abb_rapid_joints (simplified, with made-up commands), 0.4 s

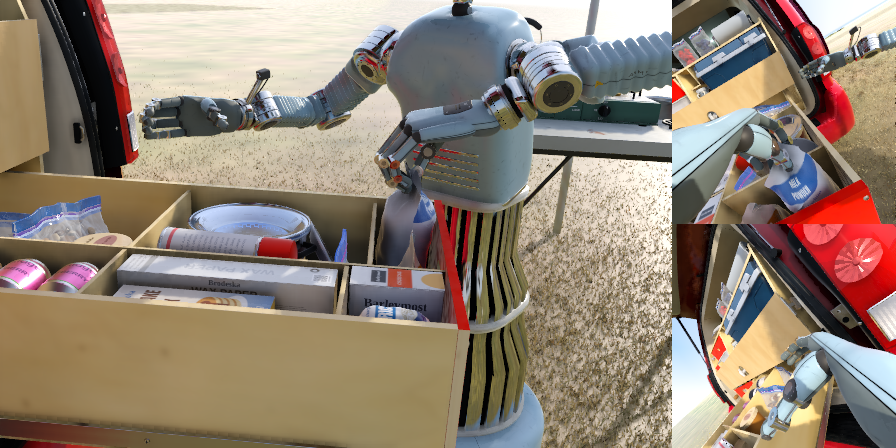R joints -23 49 25 136 2 -14 136, 492 -338 253, 63 77 -10, 78 -62 11, 108, tips 16 23 126, 25 155 127, 7 155 127, -11 156 122, -28 156 103. L joints 54 106 -40 134 127 -28 -20, 442 121 230, -10 -18 -98, -57 82 -9, 0, tips 15 -78 126, 25 -93 127, 7 -92 128, -11 -91 123, -28 -93 106. Torso joints 213. Camera 1265 643 491, -74 -59 -33, -64 77 5
T_ROB_R: MoveAbsJ [-23.1,49.3,25.4,135.5,2.3,-14.0,135.7], v10, fine, tool0;
T_ROB_R: g_MoveTo 108.0;
T_ROB_R: Set_thumb [16.1,22.8,126.3];
T_ROB_R: Set_index [24.9,155.2,127.3];
T_ROB_R: Set_middle [6.5,155.1,127.3];
T_ROB_R: Set_ring [-11.4,155.8,122.4];
T_ROB_R: Set_little [-28.0,155.9,103.0];
T_ROB_L: MoveAbsJ [53.7,105.5,-39.8,134.5,126.5,-27.6,-20.3], v10, fine, tool0;
T_ROB_L: g_MoveTo 0.0;
T_ROB_L: Set_thumb [15.3,-77.7,125.7];
T_ROB_L: Set_index [25.1,-93.0,127.3];
T_ROB_L: Set_middle [6.5,-92.3,128.2];
T_ROB_L: Set_ring [-10.9,-91.1,123.0];
T_ROB_L: Set_little [-27.6,-92.8,105.8];
Set_torso [213.4];

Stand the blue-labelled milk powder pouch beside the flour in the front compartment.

T_ROB_R: MoveAbsJ [-23.1,49.3,25.4,135.5,2.3,-13.9,135.7], v10, fine, tool0;
T_ROB_R: Set_middle [6.6,155.1,127.3];
T_ROB_L: MoveAbsJ [50.1,101.3,-46.0,134.7,116.9,-22.1,-20.0], v150, fine, tool0;
T_ROB_L: g_MoveTo 0.1;
T_ROB_L: Set_thumb [16.9,-86.0,123.1];
T_ROB_L: Set_index [23.4,-88.4,125.1];
T_ROB_L: Set_middle [6.0,-89.2,125.9];
T_ROB_L: Set_ring [-10.9,-89.7,122.5];
T_ROB_L: Set_little [-27.6,-92.6,105.8];
